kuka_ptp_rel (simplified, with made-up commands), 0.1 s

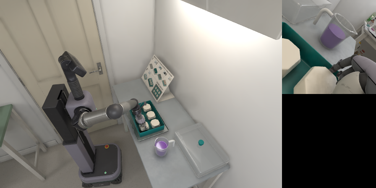R joints 124 17 45 108 89 82 -21, 486 -95 71, 17 4 -98, 23 -97 0, 42, tips 13 1 105, 12 74 105, 6 37 53, -8 36 47. Torso joints 750. Base. Camera 415 -841 1099, 6 73 -68, 99 -11 -3

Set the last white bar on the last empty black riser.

PTP_REL {A1 -0.14, A2 -0.07, A3 -0.06, A4 -0.04, A5 -0.09, A6 -0.08, A7 0.10}
GRIP(27.0)
